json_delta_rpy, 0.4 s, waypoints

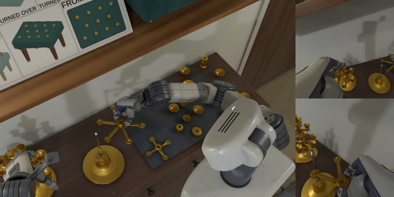R 507 22 251, -8 43 -90, 98 18 -1, 14, tips 15 26 125, 15 65 126, 7 45 63, -10 42 56, -22 42 51. L 401 360 521, 0 -34 -94, -100 0 0, 96, tips 15 12 123, 21 -106 124, 4 -106 125, -13 -107 122, -28 -104 102. Base. Camera -28 391 1351, 41 -39 -83, -68 -73 1

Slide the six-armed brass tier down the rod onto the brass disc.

{"right": {"position": {"x": 14.7, "y": 68.6, "z": 60.1}, "rotation": {"roll": 0.5, "pitch": -0.3, "yaw": 8.0}, "grip": 0.00, "thumb": {"thumb_x": 5.1, "thumb_y": 35.9, "thumb_z": -14.0}, "index": {"index_x": 7.3, "index_y": -36.8, "index_z": -17.8}, "middle": {"middle_x": 0.0, "middle_y": 0.0, "middle_z": -0.1}, "ring": {"ring_x": -0.5, "ring_y": -0.5, "ring_z": 0.5}, "little": {"little_x": 0.6, "little_y": -0.8, "little_z": 0.6}}, "left": {"position": {"x": -0.6, "y": 0.6, "z": 0.0}, "rotation": {"roll": -0.1, "pitch": -0.1, "yaw": 0.0}}, "base": {"forward": 0.0, "left": 0.1, "turn_left": 0.0}}
